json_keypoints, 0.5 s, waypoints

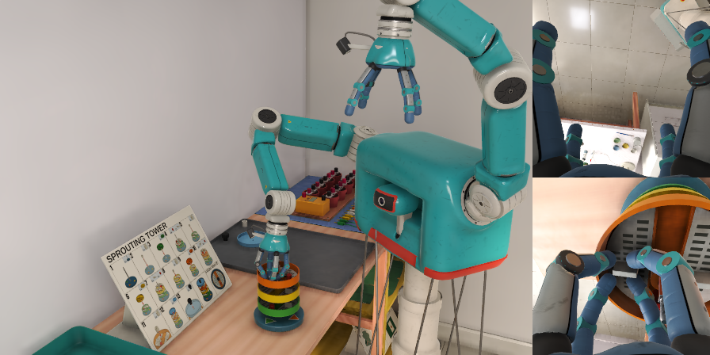R 426 -130 157, 21 13 -97, -95 25 -17, 19, tips 0 -16 123, 16 0 123, 0 16 123, -16 0 122. L 394 335 715, 9 0 -100, 0 -100 0, 126, tips 0 73 123, 73 0 123, 0 -73 123, -73 0 123. Base. Camera 974 1163 916, -37 -88 -31, -92 39 -2
{"right": {"points": [400.9, -145.5, 273.6, 444.2, -135.4, 160.5, 407.0, -125.6, 153.9], "thumb": [0.0, -16.0, 122.9], "index": [15.9, 0.0, 122.8], "middle": [0.0, 16.4, 123.0], "ring": [-16.1, 0.0, 122.4]}, "left": {"points": [383.0, 335.0, 834.6, 394.1, 261.9, 715.2, 394.1, 408.0, 715.1], "thumb": [0.0, 72.7, 123.1], "index": [72.8, 0.0, 123.1], "middle": [0.0, -72.8, 123.1], "ring": [-72.8, 0.0, 123.1]}, "base": [0.0, 0.0, 0.000]}

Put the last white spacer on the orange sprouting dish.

{"right": {"points": [400.6, -145.2, 277.2, 444.6, -135.2, 164.2, 406.0, -125.1, 157.3], "thumb": [0.0, -16.5, 122.9], "index": [17.4, 0.0, 122.8], "middle": [0.0, 17.1, 123.0], "ring": [-17.1, 0.0, 123.4]}, "left": {"points": [383.1, 335.0, 834.7, 394.1, 261.9, 715.2, 394.1, 408.0, 715.1]}, "base": [0.2, 0.0, 0.000]}
